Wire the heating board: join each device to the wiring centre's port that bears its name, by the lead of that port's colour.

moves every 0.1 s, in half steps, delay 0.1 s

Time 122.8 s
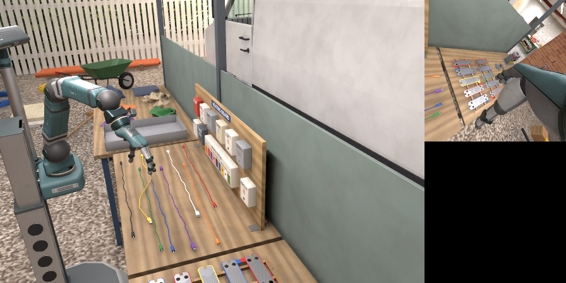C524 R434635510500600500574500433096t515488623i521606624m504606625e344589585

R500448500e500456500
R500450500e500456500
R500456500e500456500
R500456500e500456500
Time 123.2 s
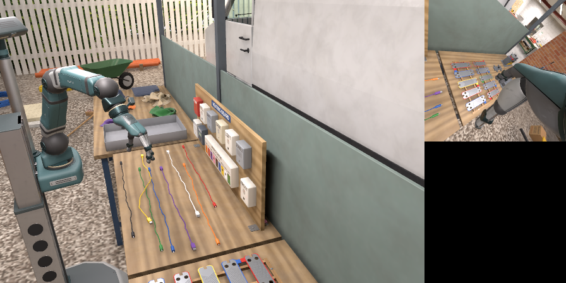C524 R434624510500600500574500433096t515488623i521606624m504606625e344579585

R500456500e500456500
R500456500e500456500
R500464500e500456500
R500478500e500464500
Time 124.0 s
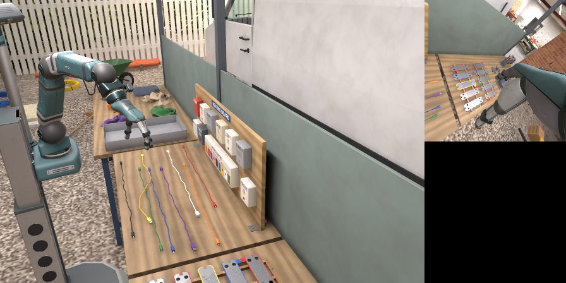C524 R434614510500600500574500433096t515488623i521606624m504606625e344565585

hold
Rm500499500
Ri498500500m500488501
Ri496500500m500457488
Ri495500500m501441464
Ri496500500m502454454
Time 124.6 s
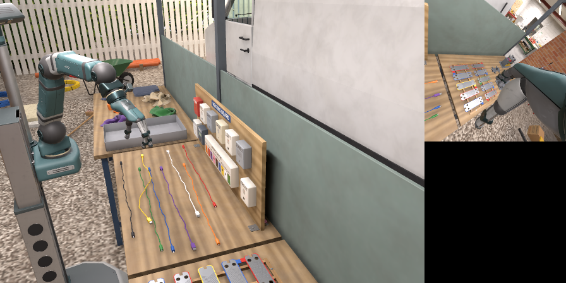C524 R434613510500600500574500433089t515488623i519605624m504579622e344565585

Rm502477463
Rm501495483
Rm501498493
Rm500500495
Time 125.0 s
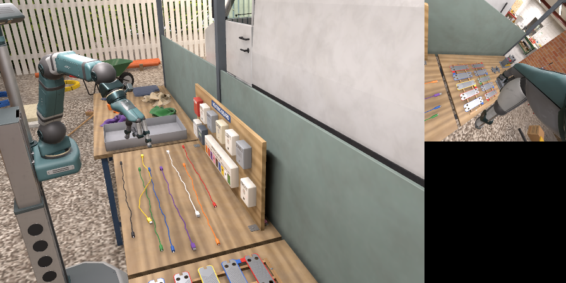C524 R434613510500600500574500433072t515488623i516605624m506544578e344565585

R497508505498496500500t500510501i500485501
R492528517492490498500t500512501i499483499m500500498
R488554528486486499500t500513501i500485497
R487578534484482499500t500510497i500487484
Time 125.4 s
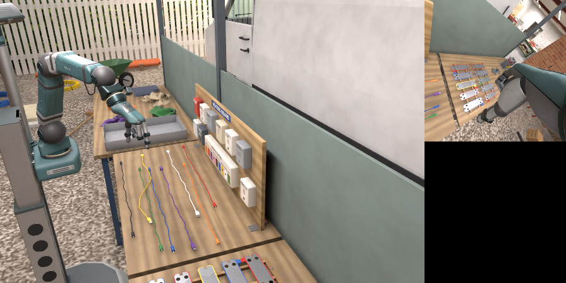C524 R433620513501600495578496438052t515499624i515588623m506544574e341563588

R487592532482480500500t500511491i501488484
R489600530482480500500t501513483i501490487
R491600531483480503500t500510485i501490495
R491600533483480503500t501511489i501491499
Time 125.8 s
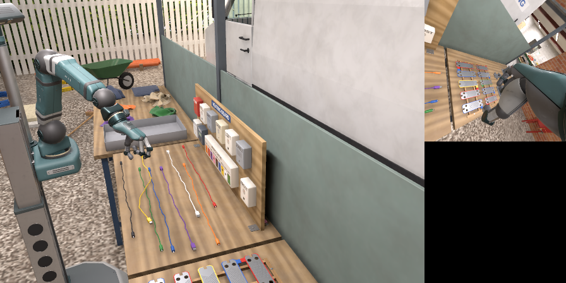C524 R431637518502599483585489449032t516512613i516576608m506544574e338562592

R491600531483480503500t501511496i501495500
R492600529483480504500t500507499
R494600529483480504500t500507498i501491497m500500498
R495602532484478507500t500501500i500498500m500499500
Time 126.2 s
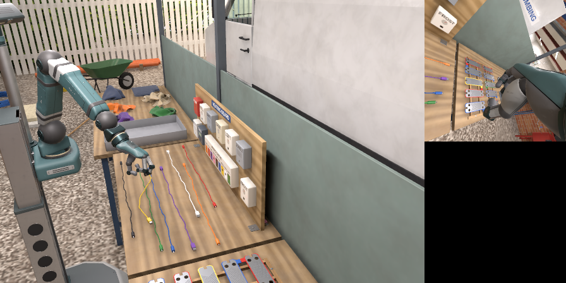C524 R429658524503596471592486464018t517523607i517569608m506544574e340562591

R497600532484478509500
R498600530484476509500t501500500i500500501m500500501
R498600530481476510500t501509497i502492496m500500498
R500600531483474513500t500502500i500499500m500501500
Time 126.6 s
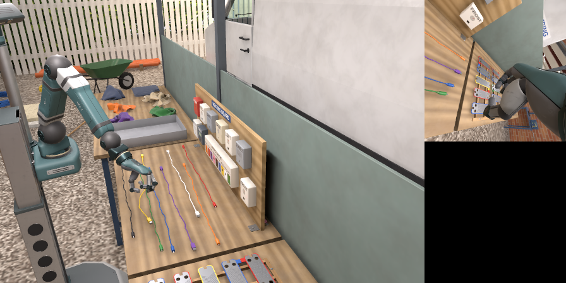C524 R428680529503592460598489481015t517525606i518566607m506543574e348567587

R502600531487478512500i499503501
R502600531492484507500
R499580524495490503500m500500501
R499540514
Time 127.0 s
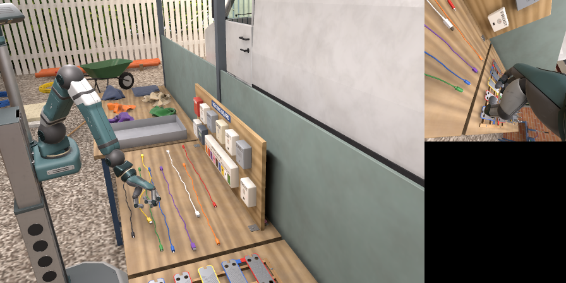C524 R428701535503588453600495496013t517527606i517567608m506544574e361575581

hold
hold
hold
hold
hold
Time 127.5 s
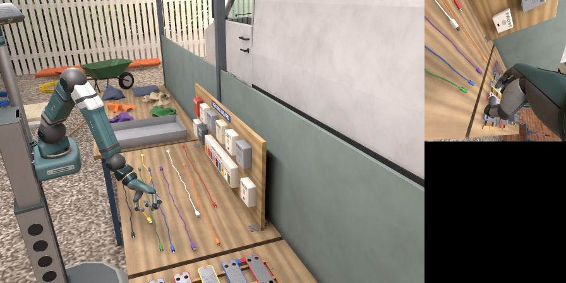C524 R428703536504588452600495497014t517526606i517567608m506544574e364578580

B500500506
R500500500 B500500517
B500500531
R500500502 B500500544
R502500502 B500500555
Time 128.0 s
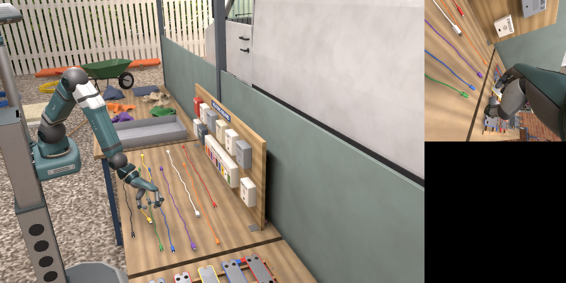C524 R432703544506588453600494503014t517526606i517567608m506544574e365578585

B500500564
R500500502 B500500571
B500500576
B500500578
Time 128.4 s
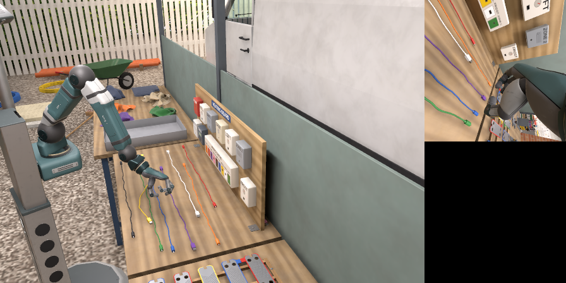C524 R440703567514588454598494520014t517526606i517567608m506544574e368578595

B500500577
B500500575
B500500569
B500500562
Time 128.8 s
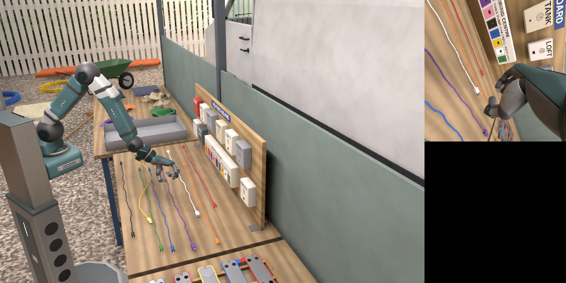C524 R445703603525588459590494544014t517526606i517567608m506544574e367578613

B500500553
B500500542
R500500500 B500500529
R500500498 B500500515
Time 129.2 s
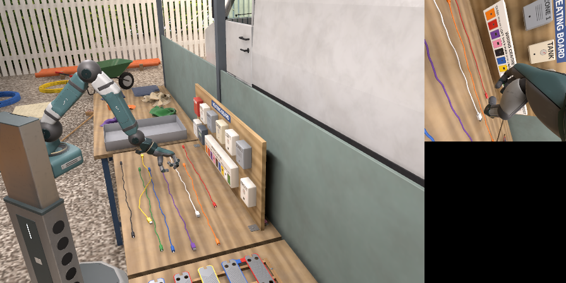C524 R444703622531588463583494556014t517526606i517567608m506544574e366578620

B504500501
B515500484
R502500502 B530499467
R503502503 B544498452
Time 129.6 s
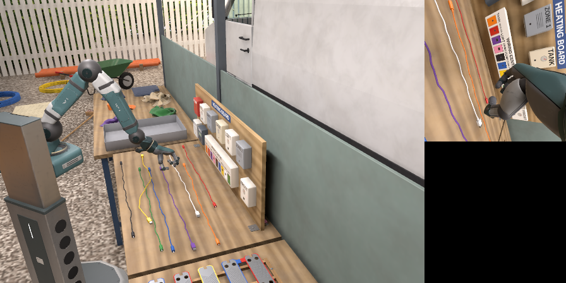C524 R444703625531588464582494556014t517526606i517567608m506544574e367578623

R504502501 B553497444
B557497441
R500500498 B555497444
B548498451
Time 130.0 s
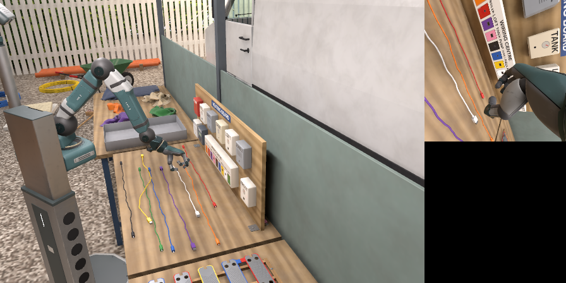C524 R457703620525588459590495543014t517526606i517567608m506544574e380578630

B537499462
B522499477
R498498500
hold
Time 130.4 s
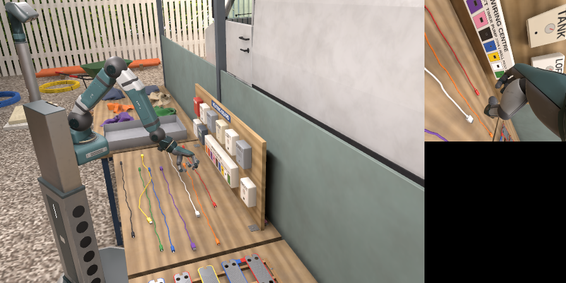C524 R466704617520588456595495532014t517526606i517567608m506544574e391578635

hold
hold
hold
hold
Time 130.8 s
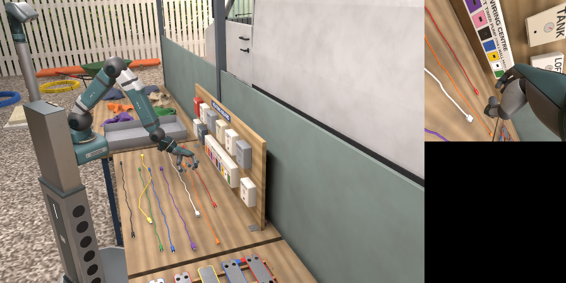C524 R466703617520588456595495532014t517526606i517567608m506544574e391578635

hold
R523510487496498499500
R548522476494496501500
R562546466492496500500
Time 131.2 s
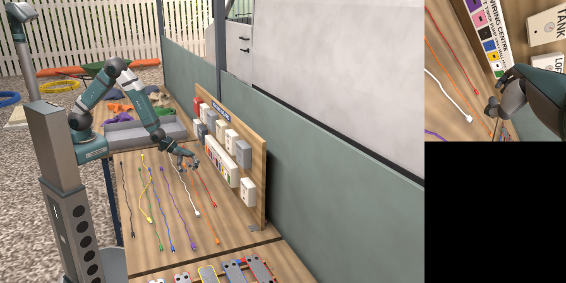C524 R469705615520587455594495533014t517526606i517567608m506544574e394581634

R569566464492496500500
R571578464490494500500
R573576464488492497500
R568568468484490497500
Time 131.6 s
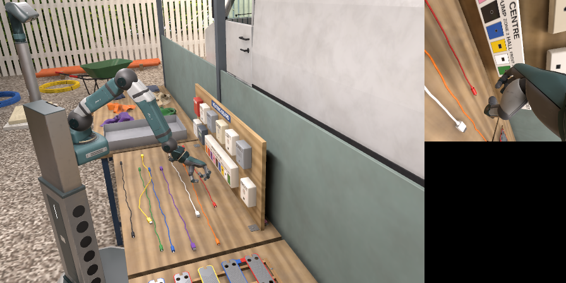C524 R484718607521584450593498537014t517526606i517567608m506544574e406598629

R559558472484490497500
R537554479489492496500
R519550488493496496500
R507532495
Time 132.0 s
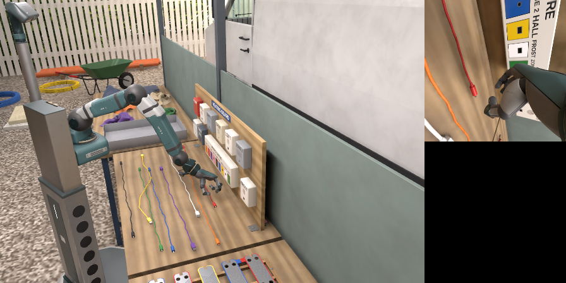C524 R494729601526579444591500542014t517526606i517567608m506544574e411610627

hold
hold
hold
hold
R497518503
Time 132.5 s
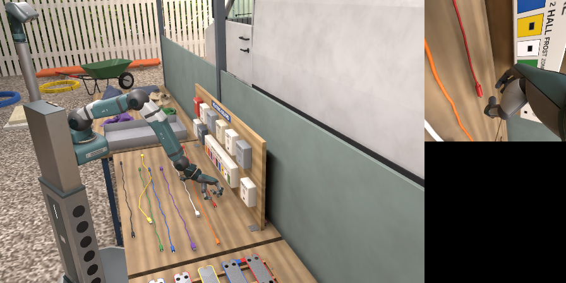C524 R495733601527578443591500542014t517526606i517567608m506544574e413614627

R497536505500498500500
R497542503
R500536500
R499530496500500500500
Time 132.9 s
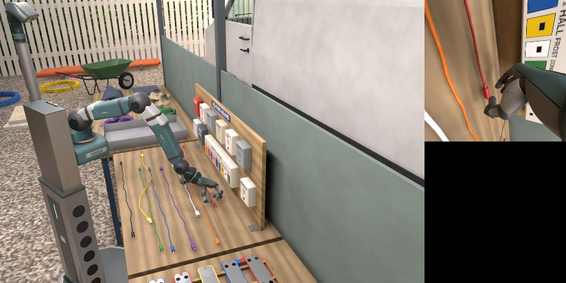C524 R495739601527578443590500543014t517526606i517567608m506544574e414619627

R499524496
R500514498
hold
R500502500500500500500
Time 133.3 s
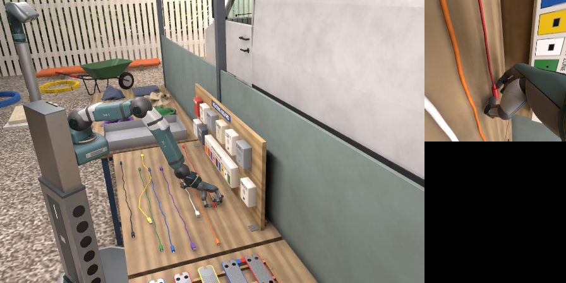C524 R495744601527578443590500543014t517526606i517567607m506544574e415623626

Ri500501500
Rt501505500i501496500
R500500500
hold
R498500500i500495500
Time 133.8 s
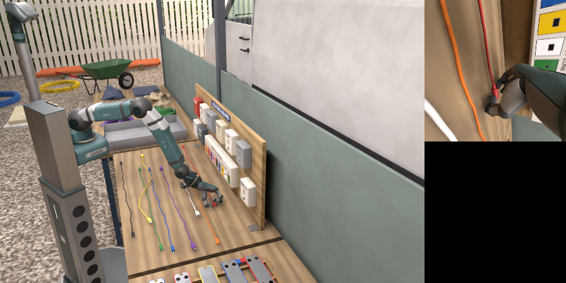C524 R495744601527578443591500543009t517530606i518564607m506544574e415623626

hold
Rt500501500i500496500
R500500500t500502500i501495500
Rt500503500
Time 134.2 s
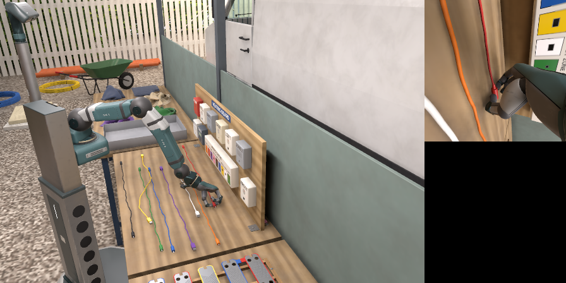C524 R495744601527578443591500543005t518532606i518560607m506544574e415623626

Rt500501500i500500501
Rt500503498i500497498m500500499
R500500500t501508496i501493496m500500497
R500494500t501511494i502489494
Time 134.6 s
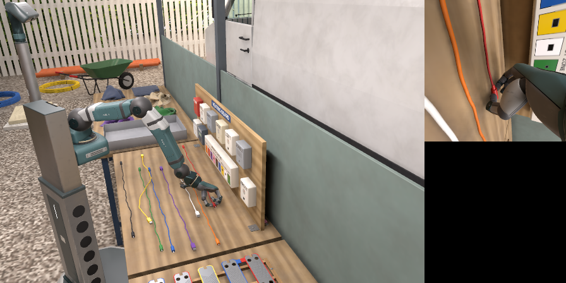C524 R495744601527578443591500543003t517533606i518558608m506544574e415623626

R500482500t501507496i501493496m500500497
R493468503t501503498i501496498m500500497
R487458503m500500497
R485456505m500500497
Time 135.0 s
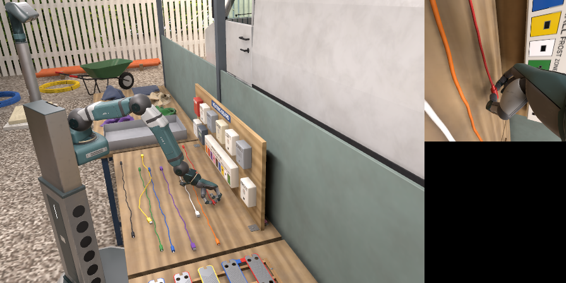C524 R493738601527578443590500543003t518533606i519558607m507544570e414617626

R485460505m500500497
R491476502
Rm500500497
hold
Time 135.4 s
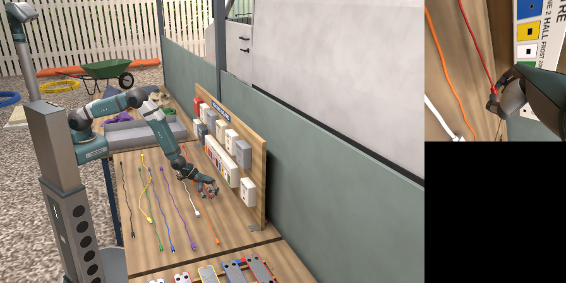C524 R491733602527578443590500543003t518533606i519558607m507544566e412612627

R500500500m500500497
hold
R499496504498498500500
R503480525491488502500m500501499
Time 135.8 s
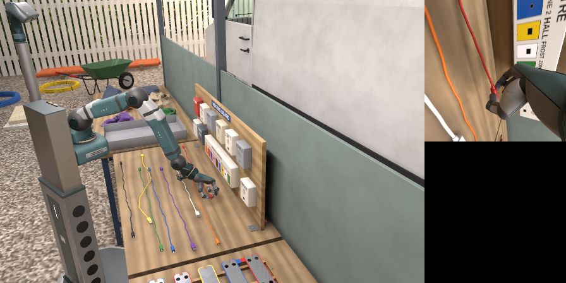C524 R491733602527578443590500543003t518533606i519558607m507544564e412612627

R504464550484478507500
R501464572482472508500
R500474584482468508500
R497484589482468508500
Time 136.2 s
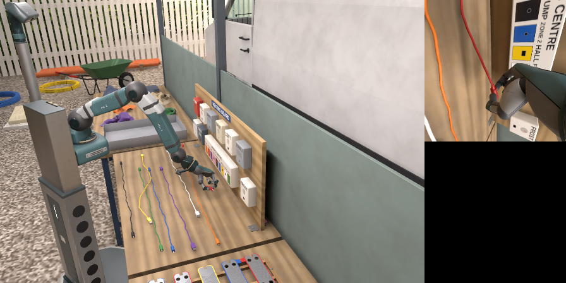C524 R492726613534573440582509557003t518533606i519558607m507545563e411606632

R493488592482468508500
R490488594484468509500
R486488593484466509500
R486488593484466509500
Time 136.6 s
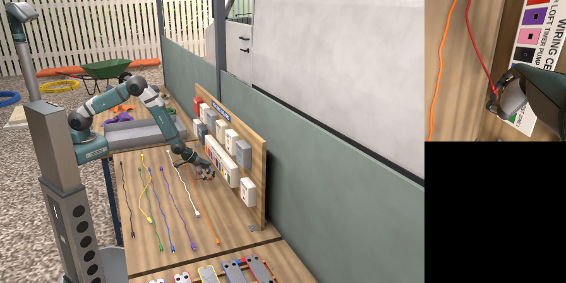C524 R491723632544567440565522573003t518533606i519558607m507545563e410601642

R482490592484466509500
R479488590484466509500
R475488587484468509500
R476486585484468509500
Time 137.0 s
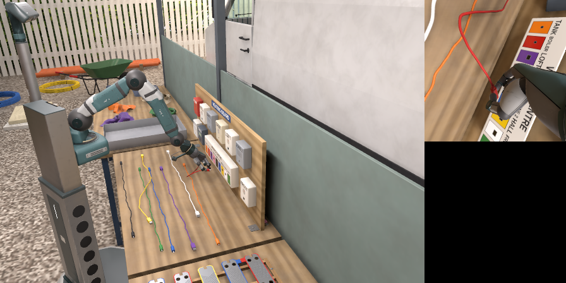C524 R487721651554563444544535583003t518533606i519558607m507545563e408597652

R474484584484468509500
R472484582483466511500
R473484578483466511500
R474484576486468509500t500504497
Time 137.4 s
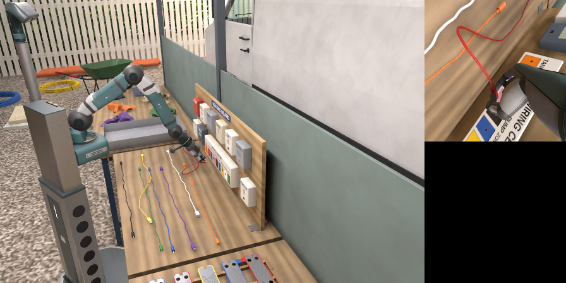C524 R482717668563560451520548585003t518533606i519558607m507545563e404593660

R474482574486468509500
R475480570483468511500
R478480567483468511500
R484480564483468511500
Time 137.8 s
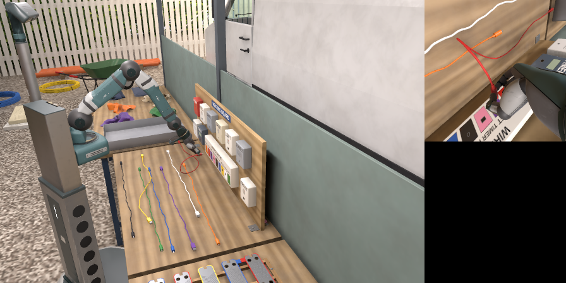C524 R476713684570560460496558581003t518534606i519558607m507545563e399589667

R495480562483468513500t500504497i501495497
R512484552485474511500t499503498i500496498
R525490538488480510500t500504497i501495497
R520494521t500505497i501494497
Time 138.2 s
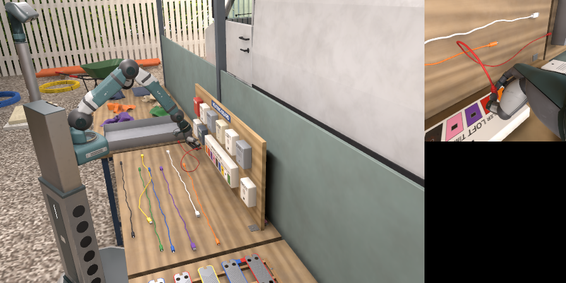C524 R477710695572562468475566571003t518534606i518559607m507545563e396588672

R509498508t500507496i501492496
R500500502500500500500t500505497i501493497
R500500500t500503498i501496498
hold
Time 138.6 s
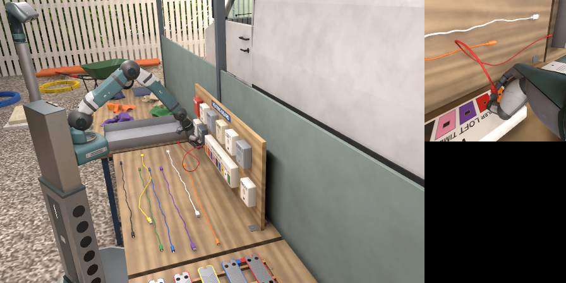C524 R478709697572562469471567569003t518534606i518559607m507545563e397590673

hold
hold
R511514486498500502500
R522526472
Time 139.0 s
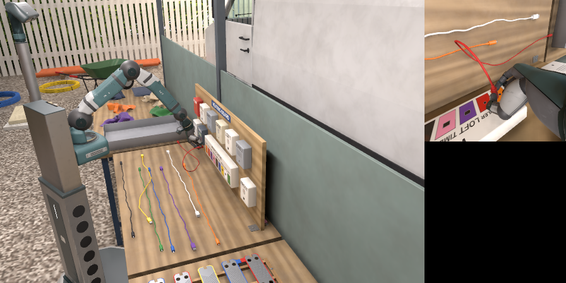C524 R479709697572562469471567569003t518534606i519559607m507545563e397590673

R527528471497502503500
R525522481497500503500
R516514491
R509506498
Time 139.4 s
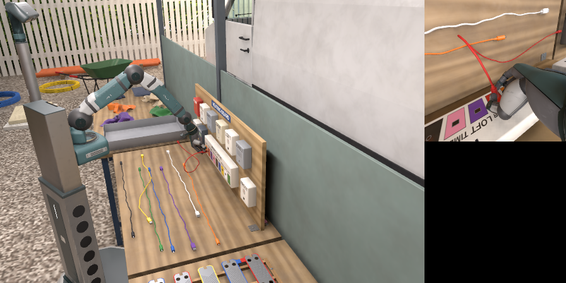C524 R484715692571563467470568567003t518534606i519559607m507545563e402596672

R506502501
R506502501
R507502504
R510500502
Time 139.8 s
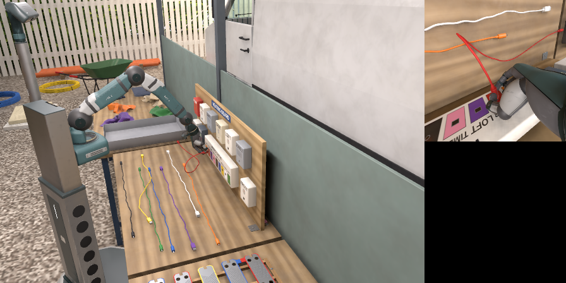C524 R485716692571563467470568567003t518534606i519559607m507545563e403597672

R509498504t500505497i501494497
R509498504t500506497i501493497
R509498504t499507496i501492496
Rt499508496i501491496
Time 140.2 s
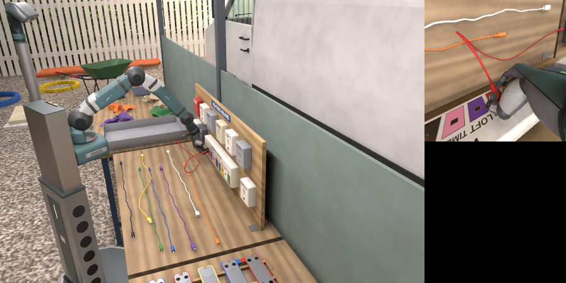C524 R486716692570563467470568567003t519534606i519558607m507545563e403598672

Rt499510495i502490495
Ri502490495
hold
R506500501
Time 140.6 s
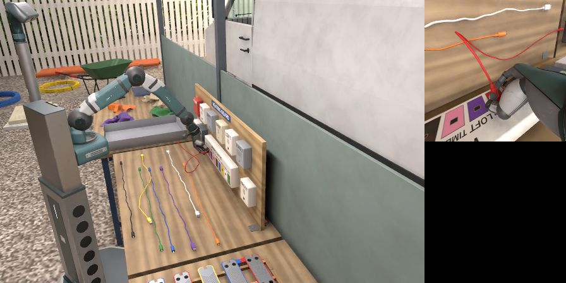C524 R486715692570563467470568567003t520534606i519558607m507545563e403598672

hold
hold
hold
R508498502t499512493i502488493
R512496501t500519489i503482489
